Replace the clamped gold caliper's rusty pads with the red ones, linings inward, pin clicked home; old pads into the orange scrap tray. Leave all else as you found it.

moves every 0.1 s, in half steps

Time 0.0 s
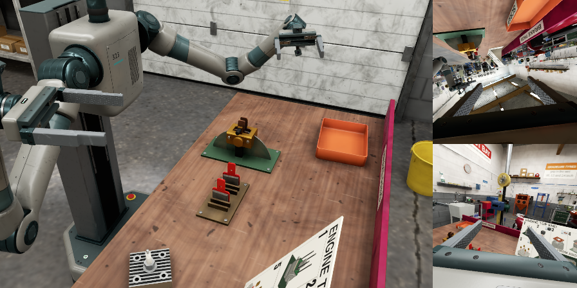C534 R452589402600508499499503400128e377668405 L569612543491507401599491490128e517664635

R498498502 L498498502
B498496500
B493486500
B486472500
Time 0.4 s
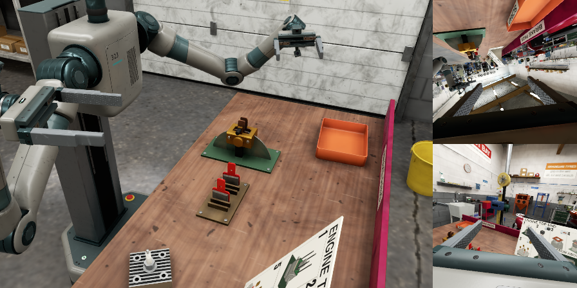C534 R451589400600508499499502400128e375668404 L567612542491507401599492490128e515664633

B479459500
B474450500
B471446500
B472447500
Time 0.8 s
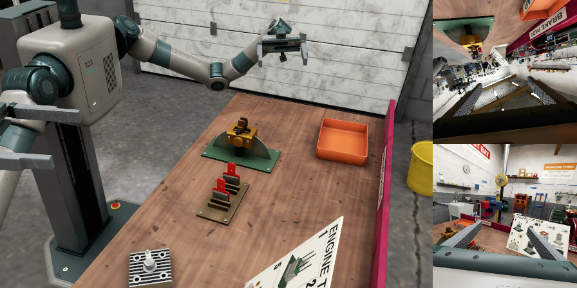C534 R433589383600508499499503400128e360668389 L550612524491507401599491490128e500664618

B475452500
B480461500
B486472500
B493486500
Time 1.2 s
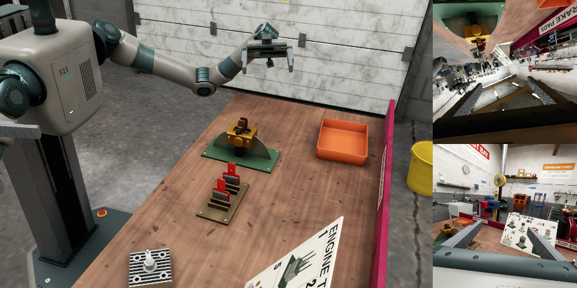C534 R421589371600507499499503400128e347668375 L538612512491507401599491490128e487664605

hold
hold
hold
hold
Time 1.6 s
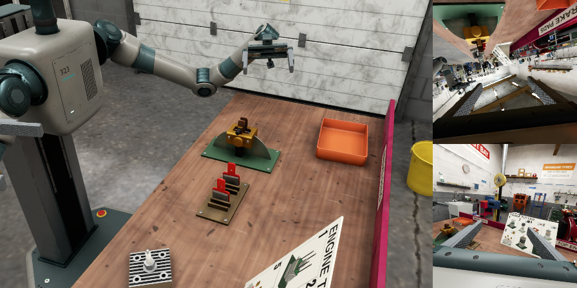C534 R422589372600508499499503400128e346668375 L539612514491507401599491490128e486664605

hold
hold
hold
hold
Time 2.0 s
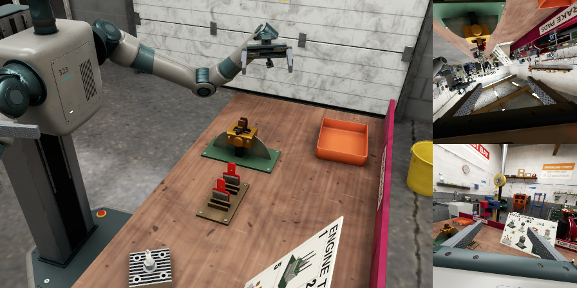C534 R421589371600508499499503400128e346668375 L538612513491507401599491490128e486664604

R508502515498496502460
R520508529495492505460
R542518553489486510460
R561526574486480512460
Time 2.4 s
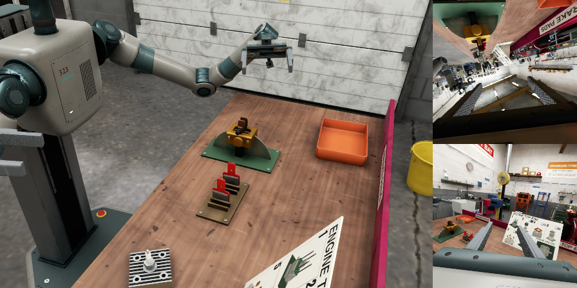C534 R426591376599511504504499400055e346668374 L538612513491507401599491490128e486664604

R576534594482476517462
R586538607481472519500
R589542612479470519500
R591544614479468519500
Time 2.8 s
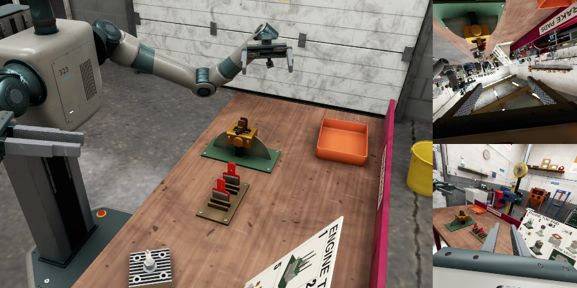C534 R438597391597521515517491402032e347663371 L538612513491507401599491490128e486664604

R592544616477468520500
R589542612479468519500
R577536598480472517500
R562530582484476514500e500392460
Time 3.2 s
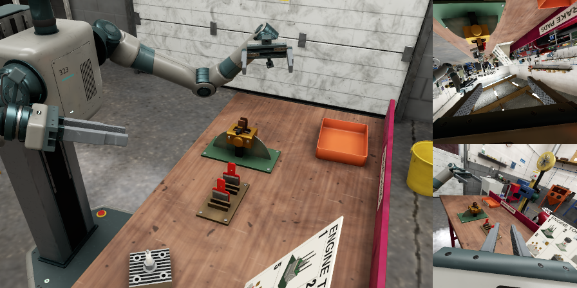C534 R455605410589536529537481409032e349649364 L538612513491507401599491490128e486664604

R552526569486480512500e489380463
R547524562488482512500e497382468
R542522554489486510500
R539518549491486507500e565468489
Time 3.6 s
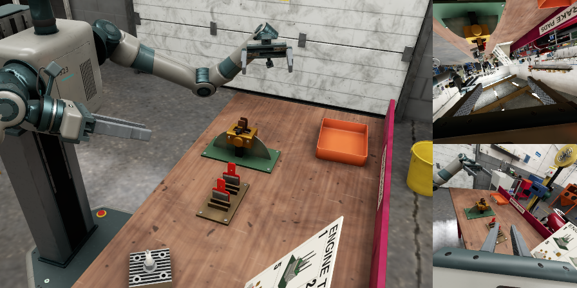C534 R463610420583544535547478415032e349630359 L538612513491507401599491490128e486664605

R537516547491488507500e601514498
R537516549491486507500e620532505
R549522562488482512500
R564532582484476514500
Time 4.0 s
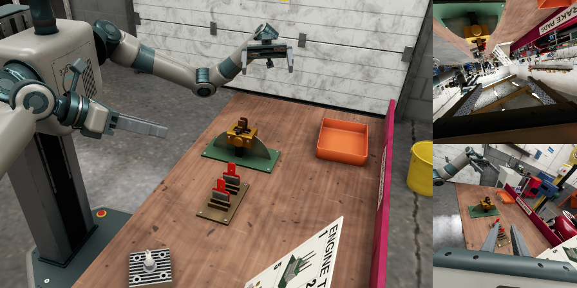C534 R469613427578549538554477419032e366632359 L538612513491507401599491490128e486664604

R579538602481472519500
R589542610479470519500
R589542610477470522500
R587542609477470520500
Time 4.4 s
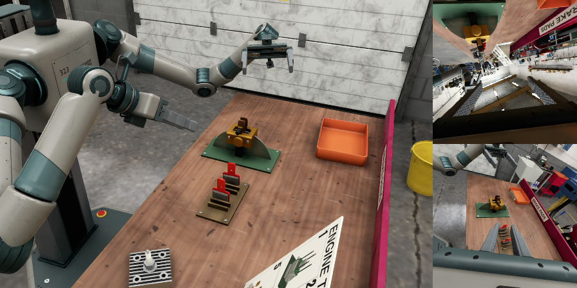C534 R485620446563564544571475434032e399634366 L538612513491507401599491490128e486664604

R584542607477470520500
R584542607477470520500
R581544601479472519500
R577548596482474517500
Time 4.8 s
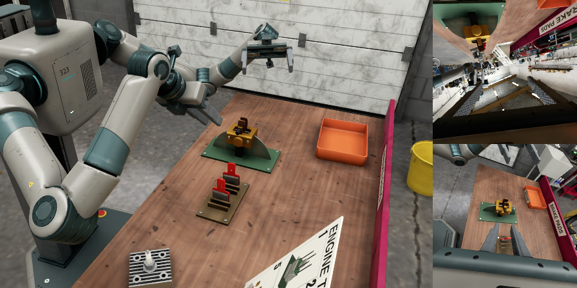C534 R499628463547576545584477451032e425631380 L538612513491507401599491490128e486664605

R569552583486480512500
R559554570489484510500
R547552556493490505500
R535550543494494503500
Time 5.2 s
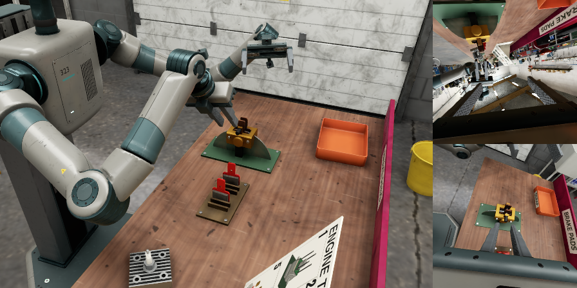C534 R509637475538582544590480461032e438631393 L538612513491507401599491490128e486664605

R525542531
R517534522
R512524514500500500500
R507516509
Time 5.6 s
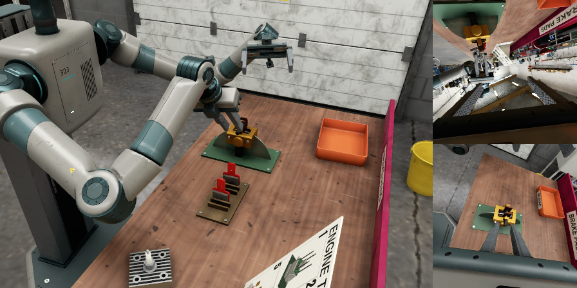C534 R513643479537582543590480462032e441634397 L538612513491507401599491490128e486664605

R503508506
hold
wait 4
R496496499
R493496497
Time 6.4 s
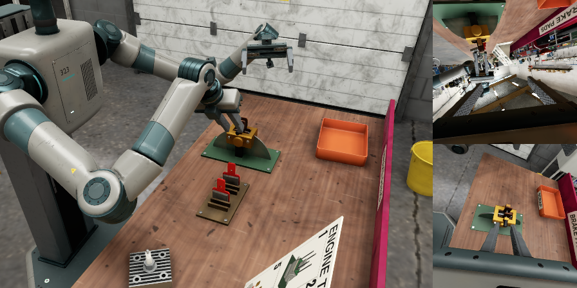C534 R513644479537582543590480462032e441634397 L538612513491507401599491490128e486664605

hold
hold
hold
R503508504
R507518509
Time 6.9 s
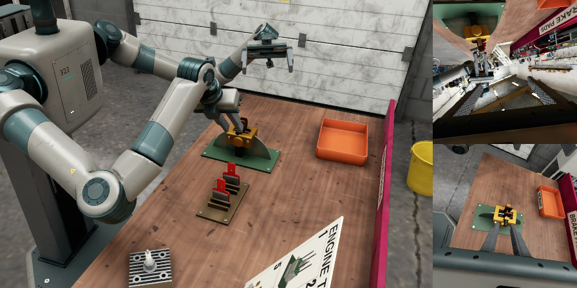C534 R513644479537582543590480462032e441634397 L538612513491507401599491490128e486664605

R512528512
R512530514
R510524511
R507518509
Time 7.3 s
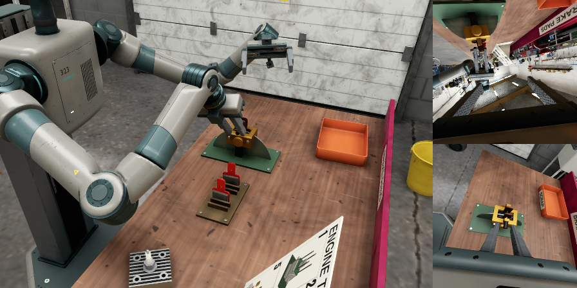C534 R515649481537582543590480462032e442637399 L538612513491507401599491490128e486664605

R505510505
R501506504
hold
R498500500
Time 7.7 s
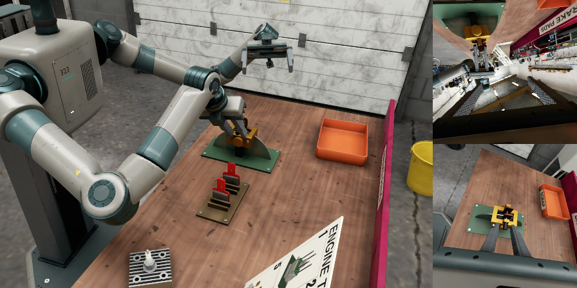C534 R516650482537582543590480462032e442638399 L538612513491507401599491490128e486664605

R498500500502500500468
hold
hold
hold
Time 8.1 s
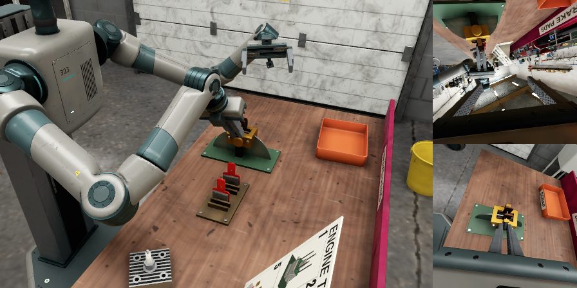C534 R516651482537582544590480462011e442638399 L538612513491507401599491490128e486664605

R496498499 L496498499500500500460
R493498491 L493500497503502495460
R489498481 L491502495507504491460
R486498472 L485504492512508482460
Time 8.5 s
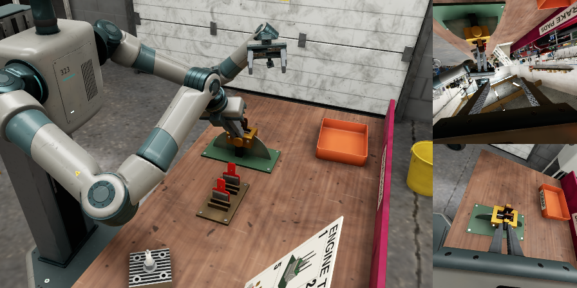C534 R516651482537582544590480462011e442638399 L538612514490509401599490489085e486663605

R480498462 L480508489514512474460
R477498455 L475510483519516467460
R474498445 L473512480523518464465
R471498438 L471512478527520462500
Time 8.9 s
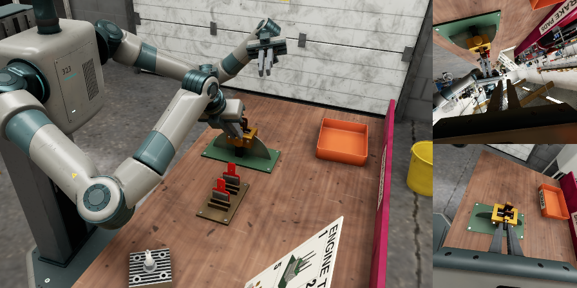C534 R515651480537581545590480462011e439639396 L536614513485520403595475480010e489658604

R468496434 L471514480527520460500
R465496424 L473516484527520460500
R465496426 L474516486525520460500
R464496420e449504455 L478518491525520462500
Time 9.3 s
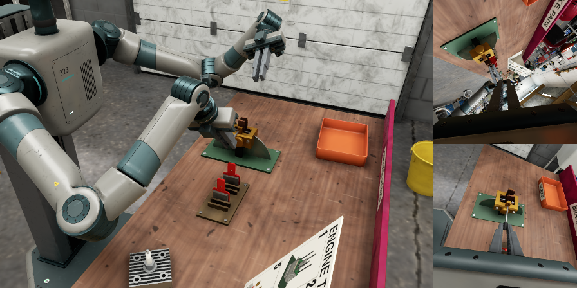C534 R509650467537582544590480461011e432639389 L531617508480538410584459464010e493651602

R456494407e433506445 L481518493525520462500
R445488389 L478516491525520460500
R436480378 L478514487525520460500
R430472377 L478516487525520460500
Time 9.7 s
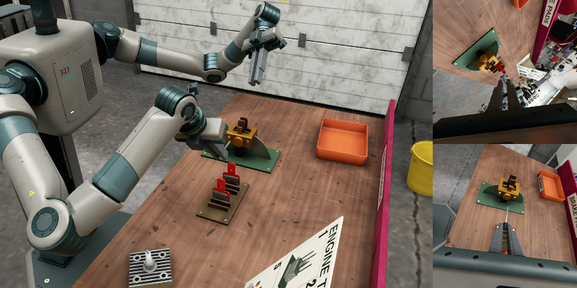C534 R502649451537582544590480462011e420639379 L528620507481554418568448449010e496645600

R426466379 L480516489525518460500
R424462382498500500500 L480516491525518460500e514454500
R424460382 L482516490525518460500e513452504
R424462382 L483514492525520462500e512452502
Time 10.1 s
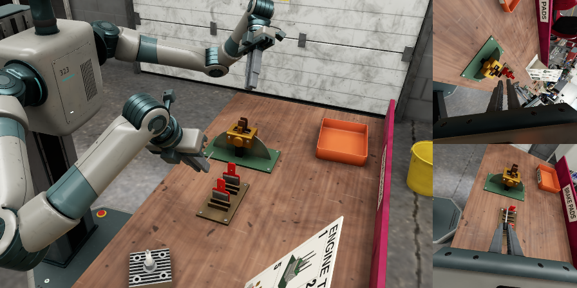C534 R490643431537582544590479462011e403635368 L525623505487569429549442435010e499638600

R425462384 L482514490525520462500e512450500
R429464387 L485514492525520462500e511448505
R432464395 L485514492525520460500e510450501
R440468406 L485514492525520460500e510452497
